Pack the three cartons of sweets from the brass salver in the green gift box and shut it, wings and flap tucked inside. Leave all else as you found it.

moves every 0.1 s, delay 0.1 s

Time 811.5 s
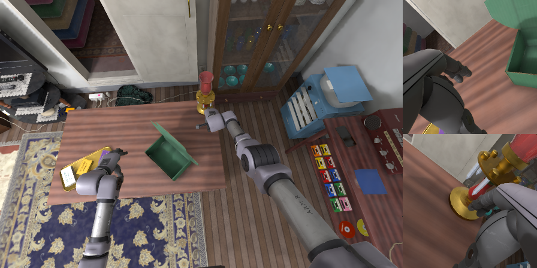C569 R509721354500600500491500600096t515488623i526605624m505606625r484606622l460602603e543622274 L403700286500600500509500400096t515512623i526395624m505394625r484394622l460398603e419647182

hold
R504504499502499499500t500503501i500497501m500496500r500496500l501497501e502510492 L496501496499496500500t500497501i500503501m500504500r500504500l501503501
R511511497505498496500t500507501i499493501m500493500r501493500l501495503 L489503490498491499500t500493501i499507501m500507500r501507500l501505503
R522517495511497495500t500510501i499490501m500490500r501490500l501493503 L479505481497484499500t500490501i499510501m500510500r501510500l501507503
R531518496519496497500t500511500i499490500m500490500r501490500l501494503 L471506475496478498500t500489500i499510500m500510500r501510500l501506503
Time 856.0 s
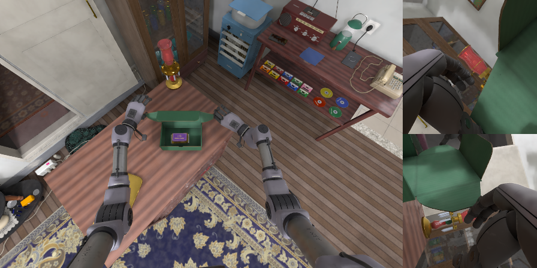C569 R527695351470550581418443505049t515514624i523577625m505579625r486579622l465580609e567649240 L431686358511572569471569433066t515494624i524413626m505413626r486413622l463413610e432647233

R495500487i500503500 L503500488497501497500t501499500
R495500487500499500500i500504500 L504500488495501495500
R493499486500498501500 L505501487492502492500
R491499485500497502500i500505500 L507502487489503490500t503498501
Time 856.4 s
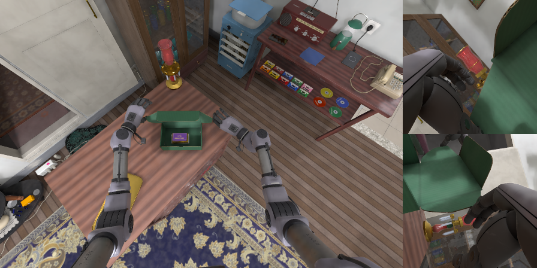C569 R525695346469550581418443504049t515514624i523577625m505579625r486579622l465580609e567651234 L433686353515575565474566430066t513494624i524413626m505413626r486413622l463413610e433649228

R488500485500497503500 L509503488487505487500
R486500486499496503500 L511504489484506485500t503498501
R483500488499495503500 L513504491482506483500t503498500
R480500490499495503500 L514505494481506482500
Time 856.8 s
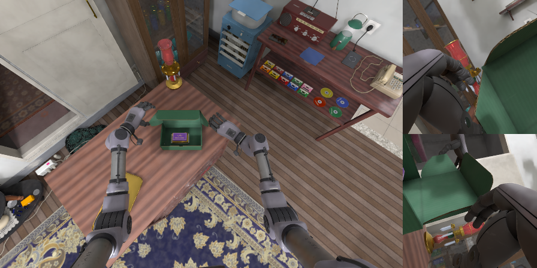C569 R519695339463550579420440501050t515514624i524581625m505579625r486579622l465580609e566652230 L437688347535581547480555419065t515493625i524413626m505413626r486413622l463413610e432649227

R479501493499495504500 L515506497481506482500
R479501495499495504500 L514505500482506483500
R482501499499495503500i500500501 L514504502485505486500
R484501500499496502500 L513504502490505490500
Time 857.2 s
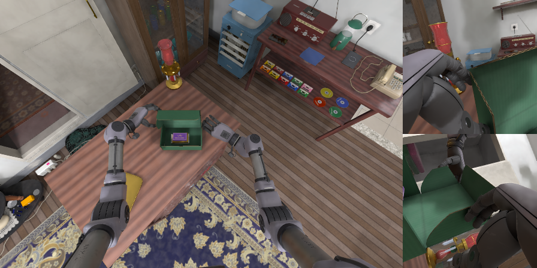C569 R510695336455548575424436496050t515514624i524581625m505579625r486579622l465580609e562652230 L445690345558578521484537408064t516492625i524413626m505413626r486413622l463413610e430645235

R491504496498498501500 L511504496501509497500t501500500
R497509490 L508505490512514503500
R500513486497500500500 L507507483519518507500t500501500
R500515485496500500500i500500499 L507508482523520508500
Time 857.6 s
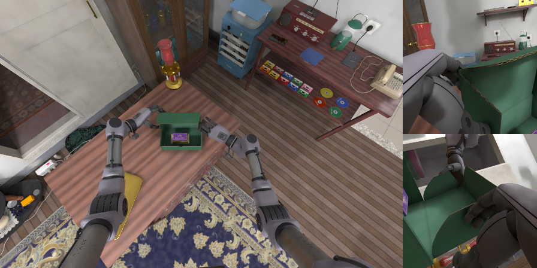C569 R508697334453549573425434495050t515514624i523580626m505579625r486579622l465580609e560652232 L450691343563576516471542414064t516492625i524413626m505413626r486413622l463413610e430642241

R500517486496500500500 L506512482521518508500
R500519486496500500500 L505516483517513507500t499501500
R501521488496500499500 L504519485514509507500
R501521490496500499500 L503520486510506507500
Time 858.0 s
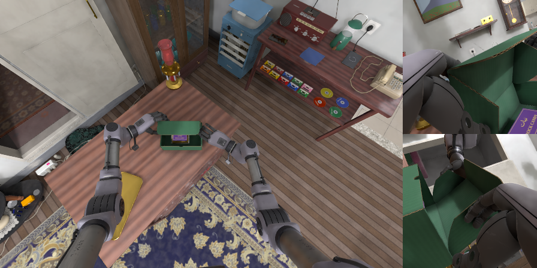C569 R508705329453553570425434499049t515514624i523579625m505579625r486579622l465580609e561652229 L452696336559578524448558438065t516493625i524412625m505413626r486413622l463413610e428641240

R504515492498500500500 L500516485496500507500t499501499
R508508492 L497512483483494509500i500502500
R514502492 L496509484478492510500
R516496494 L495507488479493510500i500505500
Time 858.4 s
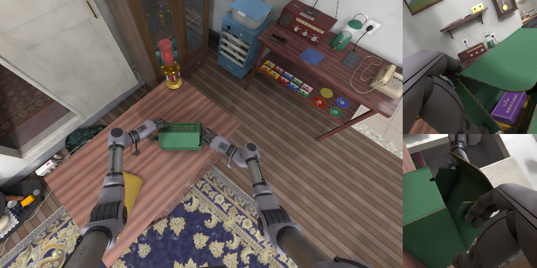C569 R511710325453555569424435501049t515514624i523579625m505579625r486579622l465580609e562652229 L452703329549586517443546432068t514494624i524410625m505413626r486413622l463413610e430645235

R516493497 L495505493484495508500t501499500i499506500
R512495497 L496503496489497506500i499507500m500502499
R506497498 L497502497494499503500
L498501499
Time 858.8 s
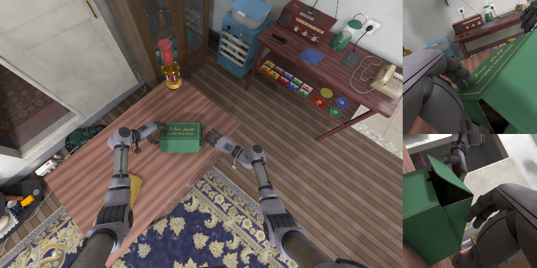C569 R515709323453555569424435501050t515514624i523580625m505579625r486579622l465580609e565653225 L449705325540592501444525421067t515494624i524413625m505411625r486413622l463413610e433647232

Lt500499501m500504500
hold
R501500499t500498500i500501500m500502500r500502500l500502500 L499499500t500501500i500503500m500503500r500499500l500499500
R505496497t500494500i500505500m500506500r499506500l499503500 L498492503t500502500i500501501m500502500r500498500l500498500
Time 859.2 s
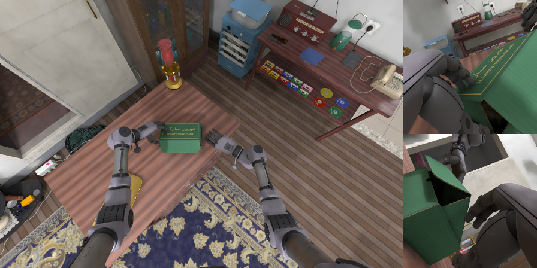C569 R515709323453555569424435501050t515514624i523580625m505579625r486579622l465580609e565653224 L448705325539592500444524421065t515493624i524414625m505411625r486413622l463413609e433647232

R510493495t500491500i501508500m500509500r499509500l498508500 L497483508
R513491495t500489500i501510500m500510500r499510500l498509499 L496471516500500500500i500498500m500499500
R514490495t500489500i501511500m500511500r499510500l498508498 L495462521500499499500i500497499m500498500
R514490494t500489500i501511500m500511500r499511500l498508497 L495455522499496496500
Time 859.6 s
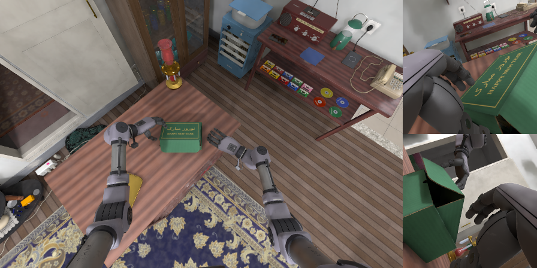C569 R520705321453555569424435501070t515504624i524589625m505590625r485590622l463590609e568654221 L447697330539592500444524421067t515495624i524414626m505413625r485411622l463413610e432646234

R514490494t500489500i501509501m500511500r499510500 L497454516498491492500i500498500
R515489493t500490499i501507500m500510500r499509500l498507497 L502456505496485486500
R515489493t500493499i501506499m500508500r499508500l498507496 L509464494495480481500
R515490493m500504500 L519482485496481481500
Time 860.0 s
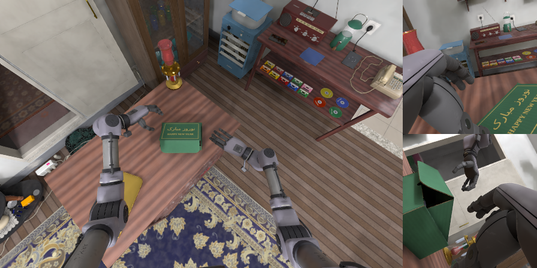C569 R527700319453555569424435501096t515490624i526601626m505604625r484603622l461598606e575653216 L448677335552585504461527412069t515495624i524411625m505411625r485411622l463413610e430644236

R514490494 L527499481497485484500
R513491495 L529512483498492490500
R510493496 L524517486500497496500
R506495498 L513516487503500499500
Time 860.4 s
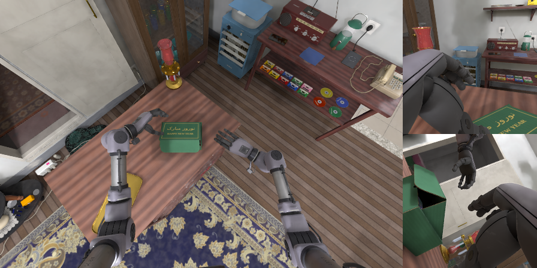C569 R531697316453556569424435501096t515488623i526605625m505606625r484607622l461599605e580652212 L458677328565575511483529406069t515495624i524411625m505411625r485411622l463413610e435651222

R504497498 L504515484506500500500
L500515484508500500500
L500515485509500500500
L500515489508500500500
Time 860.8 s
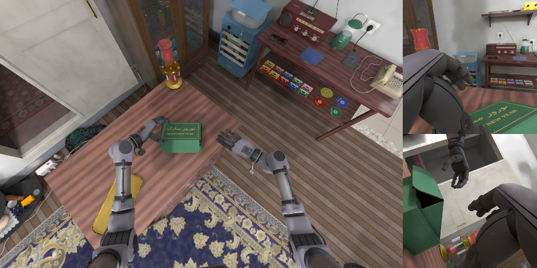C569 R533696315453555569424435501096t515488623i526605625m505606625r484607622l461599605e582652211 L460684322566573518483538409069t515495624i524411625m505411625r485411622l463413610e437653214

L499515492506500500500
L500515497
L500515500500499501500
L501513504
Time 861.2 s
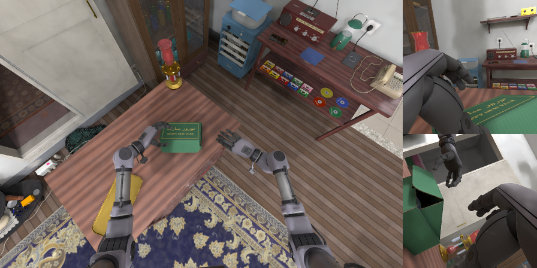C569 R533696315453555569424435501096t515488623i526605625m505606625r484607622l461599605e582652211 L460690320565572523483544412069t515495624i524411625m505411625r485411622l463413610e436653209

L501513506499499502500
L501512509498499502500
L500511511495499502500
L500510511490500502500
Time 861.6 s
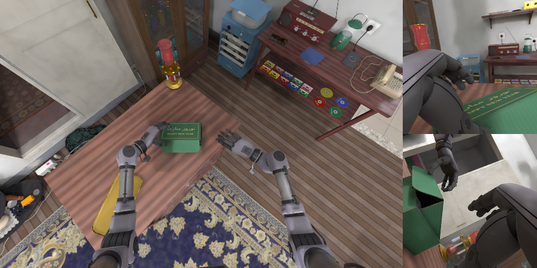C569 R533696315453555569424435501096t515488623i526605625m505606625r484607622l461599605e582652211 L460695323563574523484541410069t515496624i524411625m505411625r485411622l463413610e437653212

L500511511486500502500
L500508510486499501500
L500505508488499501500t498497500
L500503505t497495500
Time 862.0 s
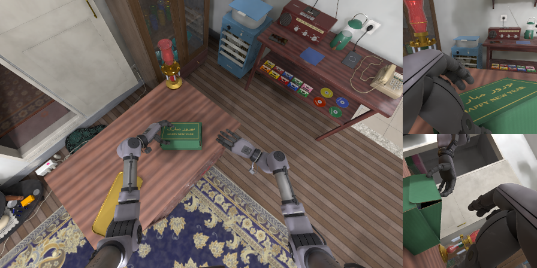C569 R533696315453555569424435501096t515488623i526605625m505606625r484607622l461599605e582652211 L460699326562578509484524404073t517500624i524411625m505411625r485411622l463413610e440652221

L500501503498500500500t497493501
L500500502500500500500t497492501
Lt496491501
Lt496490500
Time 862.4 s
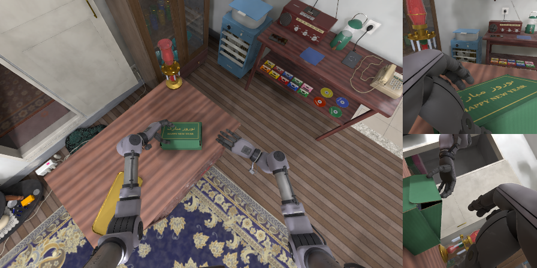C569 R533696315453555569424435501096t515488623i526605625m505606625r484607622l461599605e582652211 L460700326562578505484519403073t517499624i524411625m505411625r485411622l463413610e441651223

hold
L500500501t496490500
R501499502
Lt496491500
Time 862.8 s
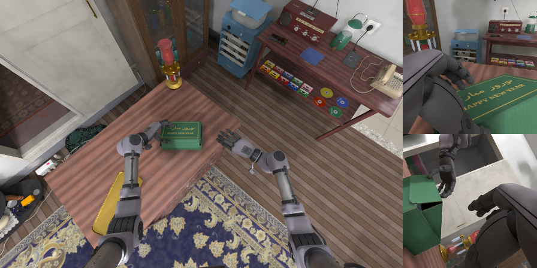C569 R533696315453555569424435501096t515488623i526605625m505606625r484607622l461599605e582652211 L460700326562579505484519403070t516497624i524411625m505411625r485411622l463413610e441651223

hold
Lt497491500
Lt497491500
R495502503500500499500 Lt497491500
R488507507500500497500
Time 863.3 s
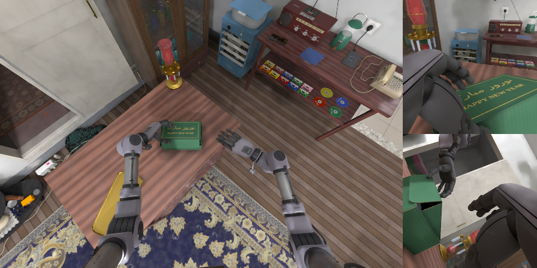C569 R533696315453555569424435501096t515488623i526605625m505606625r484607622l461599605e582652211 L460700326562579505484519403069t515496624i524411625m505411625r485411622l463412610e441651223

R480513511500500495500 Lt497491500
R474518514500500493500 L500500501t497491500
R473523514500500492500
R475526513500500491500
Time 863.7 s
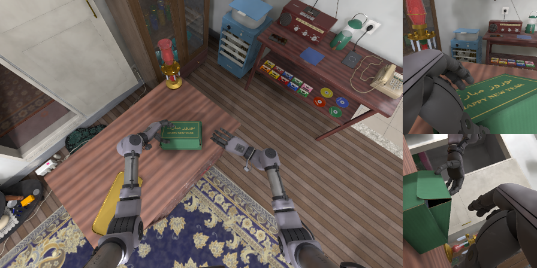C569 R526701319456558569420440501096t515488623i526605625m505606625r484607622l461599605e573653215 L460700326562579505484519403069t515495624i524411625m505411625r485411622l463412610e441651223

R480526510500500491500 L500499501
R486523508500500492500
R492519505500500494500 L500500500
R496514502
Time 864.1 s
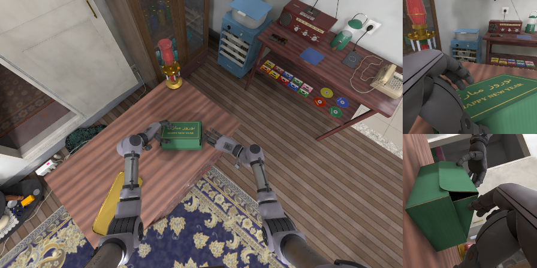C569 R517712324464563569414450500096t515488623i526605625m505606625r484607622l461599605e563654222 L460700326562579505484519403067t515494624i524411625m505411625r485411622l463412610e441652223

R498509501
R499507501 L500499501
R499504501 Lt498494500
R500502501
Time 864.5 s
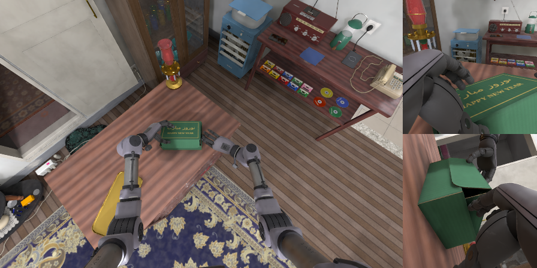C569 R516717324465564569412452500096t515488623i526605625m505606625r484607622l461599605e561654225 L460700325562579505484519403067t514493624i524411625m505411625r485411622l463412610e441652222

Lt498495501
Lt499495501
Lt499496500
L500499501
R499501500 L500498501t499496500
R498502500 L500496502
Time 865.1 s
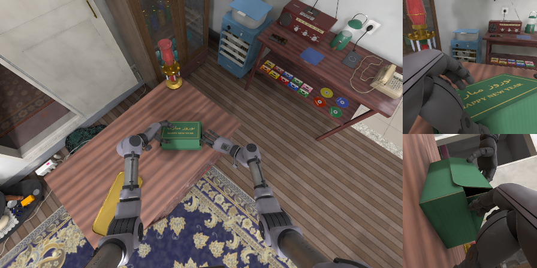C569 R516717324465564569413451500096t515488623i526606624m505606625r484607622l461599605e561653226 L460700325562579505484519403067t514494625i524411625m505411625r485411622l463412610e441652222

L500492504
L500489505t500497500
L499487507
L499486507
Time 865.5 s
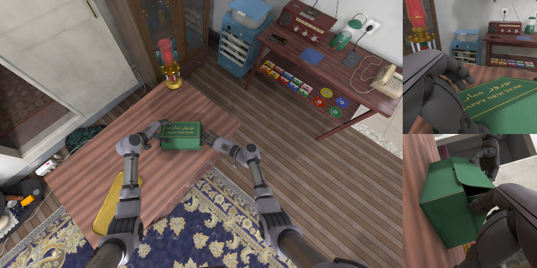C569 R516717324465564569413451500096t515488623i526606624m505606625r484607622l461599605e561653226 L460697326562579505484519403068t514494625i524411625m505411625r485411622l463412610e441652223

L500486508
L500489507
L500490506
Ri500498501 L499491503501500500500
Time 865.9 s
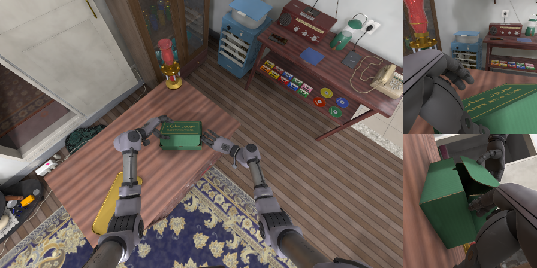C569 R516717324465564569413451500096t515488623i526606624m505606625r484607622l461599605e561653226 L460692329562579505484519403068t515495625i524411625m505411625r485411622l463412610e441651225

L500491499503500500500t500497500
L500492491506501499500
L500494483510501498500
L499499477512501497500t500501500
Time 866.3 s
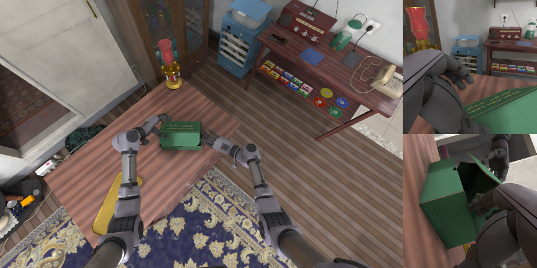C569 R516717324464564569413451500096t515488623i526606624m505606625r484607622l461599605e561653226 L460688329562578508483524404066t515493625i524411625m505411625r485411622l463412610e441652223

L499504473513501497500t500503500
L499507476513501497500
L499506482509500498500
L499503491505500499500
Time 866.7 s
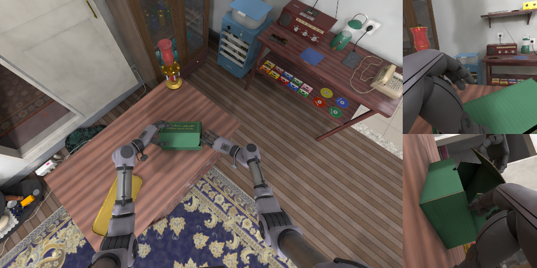C569 R516717324464564569413451500096t515488623i526606624m505606625r484607622l461599605e561653226 L460689319565573521483541410068t515494625i524411625m505411625r485411622l463412610e436654209

Ri500498501
hold
hold
hold
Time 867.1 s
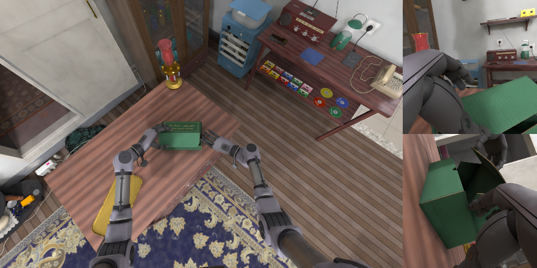C569 R516717324464564569413451500096t515488623i526605624m505606625r484607622l461599605e561653226 L460690317565571525484545412068t515495625i524411625m505411625r485411622l463412610e435654206

L499501504497500500500
L499502508494500500500
L499503509
L500507507498500500500
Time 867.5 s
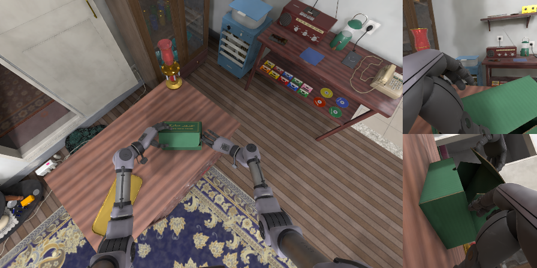C569 R516717324464563569413451500096t515488623i526605625m505606625r484607622l461599605e561653226 L460690319566572521484541410069t515495625i524411625m505411625r485411622l463412610e436654208

L500512508499500501500
L500515510499499502500
L500513511498499503500
L500511509495499503500
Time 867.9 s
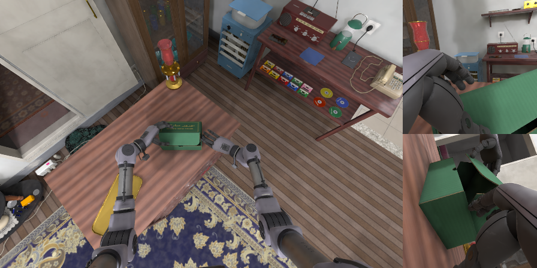C569 R516717324464563569413451500096t515488623i526605625m505606625r484607622l461599605e561653226 L460695323564574520484539409069t515495625i524411625m505411625r485411622l463412610e437653213

L500508510492499502500
L500507509489499502500
Ri500499500 L500506508489499501500
L500504505490499501500t499499499
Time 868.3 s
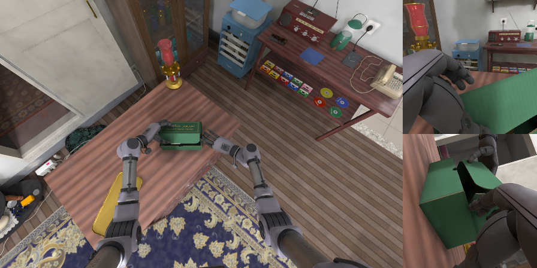C569 R516717324465563569413451500096t515488623i526605625m505606625r484607622l461599605e561653226 L460699326562578511484527405069t515496625i524411625m505411625r485411622l463412610e439652220

L500502502
Ri500501500 L500501501498500501500
hold
Ri500502499
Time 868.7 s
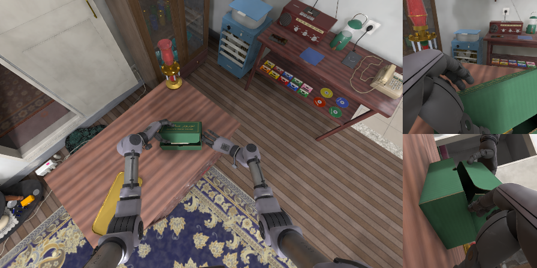C569 R516717324464563569413451500096t515488623i526604625m505606625r484607622l461599605e561653226 L460700327561579506484520403070t515496624i524411625m505411625r485411622l463412609e441651224

Ri500502499 Lt499498501
R500501500 Lt500497501i500502500m500502500
R501498500 L499501499502501499500i500505500m500505500l500499500
R504493499 L500503499505501499500t500499500
R508486497i500503499 L500505498509501500500i500505500m500505500
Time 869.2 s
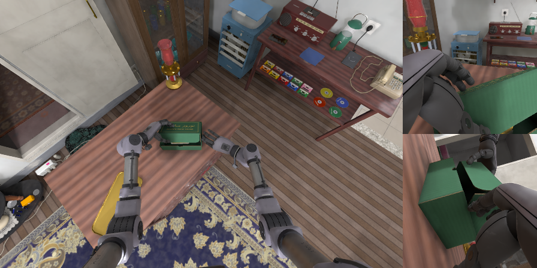C569 R516717324465564569413451500096t515488623i526603625m505606625r484607622l461599605e561653225 L460700327562578507483522404065t516495625i524415625m505415625r485411622l463412609e440651223

R515480494 L501507497512502501500t500490500i500504500m500502500r500501500
R522477490i500503499 L500509496515503501500t501473497i499512499m500505499r500503500l500502500
R526475489 L500511496517503500500t502459492i499519497m500509498r500505500l500503501
R527477489 L501513494518502500500t501469493m500510498r500505500
